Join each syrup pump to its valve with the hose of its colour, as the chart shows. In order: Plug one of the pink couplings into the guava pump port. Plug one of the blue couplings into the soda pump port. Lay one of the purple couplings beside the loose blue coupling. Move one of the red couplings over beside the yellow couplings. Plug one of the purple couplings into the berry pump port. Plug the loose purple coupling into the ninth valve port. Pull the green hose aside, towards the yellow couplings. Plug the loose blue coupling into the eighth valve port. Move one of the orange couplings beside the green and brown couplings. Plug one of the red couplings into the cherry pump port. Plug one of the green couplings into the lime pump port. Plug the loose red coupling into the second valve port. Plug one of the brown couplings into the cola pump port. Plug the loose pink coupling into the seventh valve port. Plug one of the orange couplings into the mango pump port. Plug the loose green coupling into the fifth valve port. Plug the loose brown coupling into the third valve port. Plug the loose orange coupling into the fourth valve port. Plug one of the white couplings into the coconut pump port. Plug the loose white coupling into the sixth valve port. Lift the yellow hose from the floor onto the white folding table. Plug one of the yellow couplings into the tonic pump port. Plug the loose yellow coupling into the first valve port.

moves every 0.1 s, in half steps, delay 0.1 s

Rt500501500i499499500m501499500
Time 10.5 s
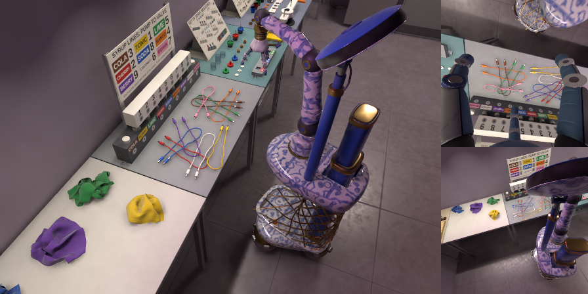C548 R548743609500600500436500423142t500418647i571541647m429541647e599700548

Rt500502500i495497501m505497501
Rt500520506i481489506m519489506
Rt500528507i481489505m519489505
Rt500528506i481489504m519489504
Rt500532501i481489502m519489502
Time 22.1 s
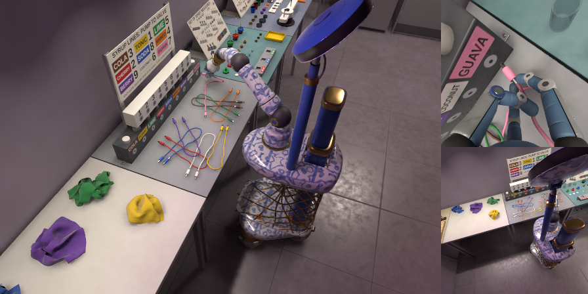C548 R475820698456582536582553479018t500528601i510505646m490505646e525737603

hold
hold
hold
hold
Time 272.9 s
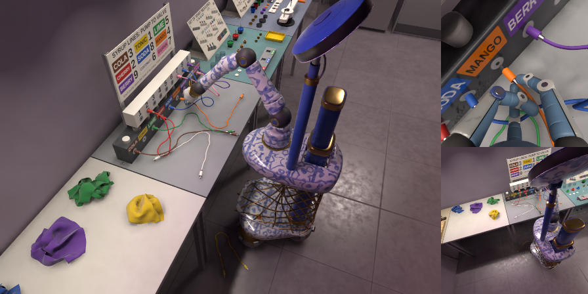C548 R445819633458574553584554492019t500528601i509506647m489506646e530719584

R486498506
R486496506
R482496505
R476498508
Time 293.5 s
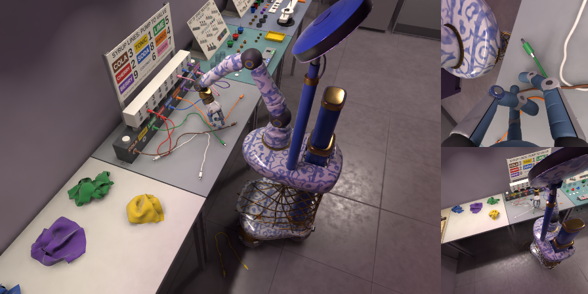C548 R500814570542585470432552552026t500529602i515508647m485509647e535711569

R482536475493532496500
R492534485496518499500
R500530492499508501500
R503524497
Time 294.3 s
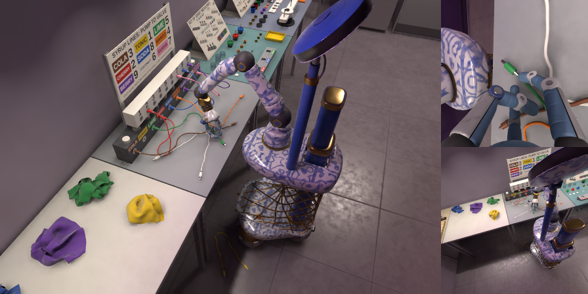C548 R496825562536582455450557565026t500529602i515508647m485509647e528716573

hold
R503504497500502500500
R507508493
R511514488500504500500
R511518485500506500500
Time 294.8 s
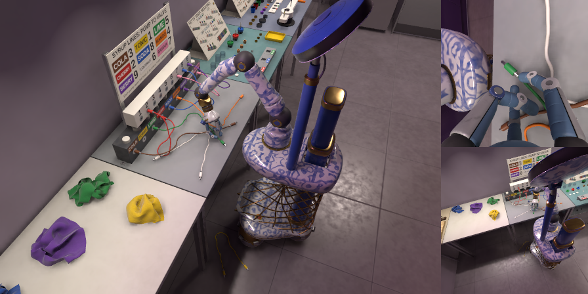C548 R496826561535582455450557565026t500529602i515508647m485509647e528716572

R508518488
R507518493
R504516496
R501510499
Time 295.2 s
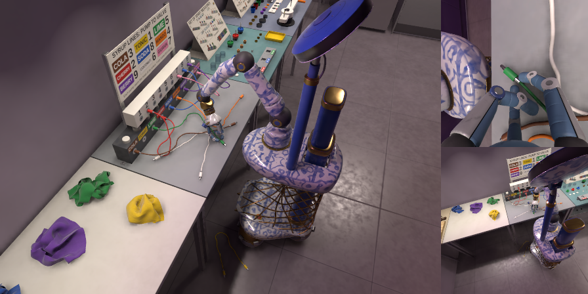C548 R498830559534582454452557566026t500529602i515508647m485509647e527716572

R500504500
Ri501503501m499502501
Ri501505501m498503501
Ri502506501m498505502
Ri492499500m508498500
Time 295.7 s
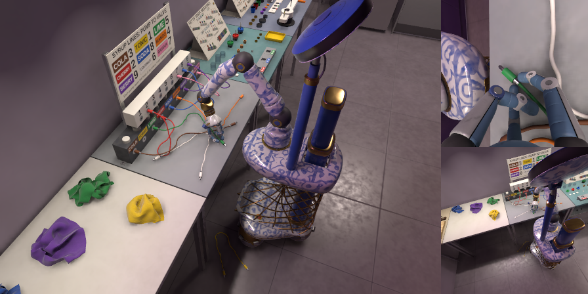C548 R498831559534582454452557566025t500529602i514507646m486507646e527717573

Ri485495494m514494495
Ri486495494m512495495
Ri491498496m509498496
Ri492500497m509500497
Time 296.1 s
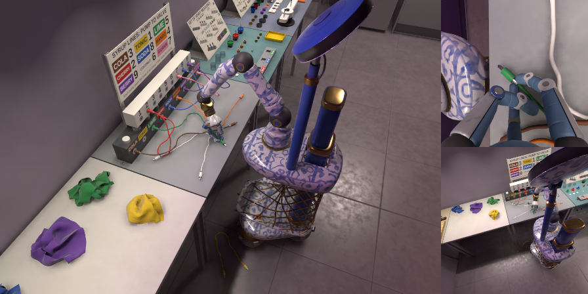C548 R498831559534582454452557566018t500529602i510505645m490504646e526717573

R500500500
Rt500499499
hold
hold
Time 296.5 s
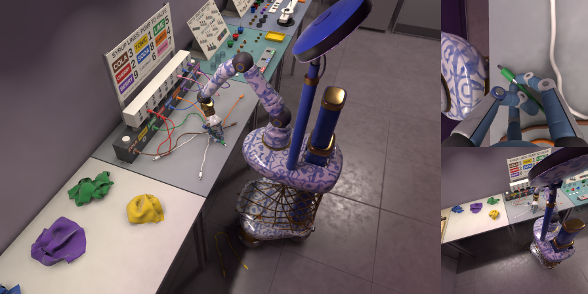C548 R498831559534582454452557566018t500528602i510505646m490505646e526717573

hold
hold
R500490500
R500478500
R501468501500492500500
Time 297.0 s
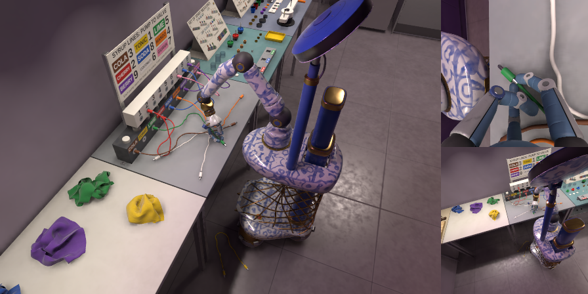C548 R498830559534582454452557566018t500528601i510505646m490505646e527717573

R499462504499482501500
R496458507499468501500
R495460509500454500500
R495470512500436500500
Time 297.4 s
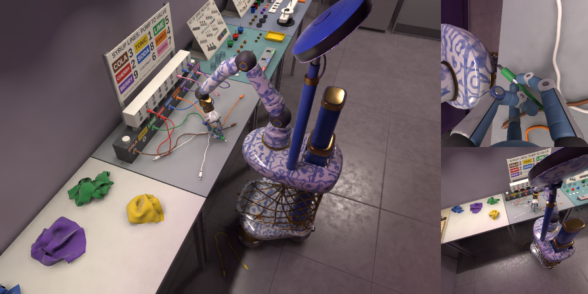C548 R498823560539582458443557559018t500527601i510505646m490505646e530714571

R493480513499422499500
R493488516499414499500
R492492517499410499500
R492494517499406499500
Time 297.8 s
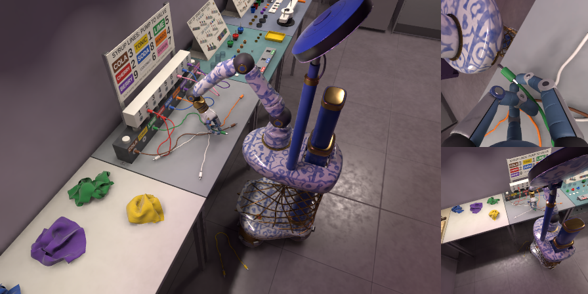C548 R497818564554582483421557522018t500528601i510506646m490505646e527716567

R493494516499406499500
R495494517499408499500
R495494517500408500500
R493494516501406499500
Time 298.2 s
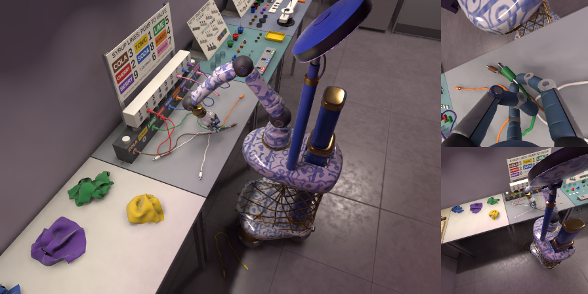C548 R496817568554582519425557468018t500528601i510506646m490505646e526715562

R493492516501406499500
R488488519501406496500
R480482525503408494500
R464474532508410491500
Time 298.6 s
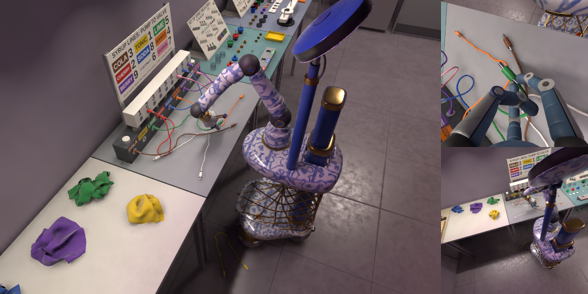C548 R494815573532581549462558428018t500528601i510506646m490505646e533710557

R452466540514412491500
R437454548520412494500
R424446555524412495500
R416440561525412496500
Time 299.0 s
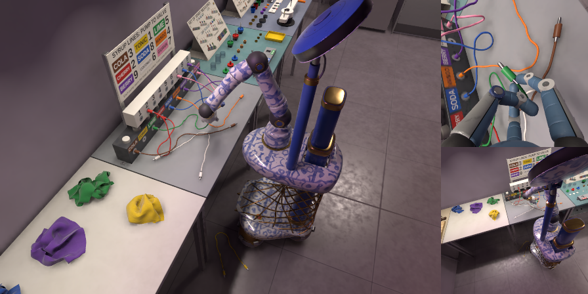C548 R483807582499575566515566426018t500528601i510506646m490505647e542706556

R412438565524412498500
R413438567517416497500
R416442564507422493500
R419450561498436485500
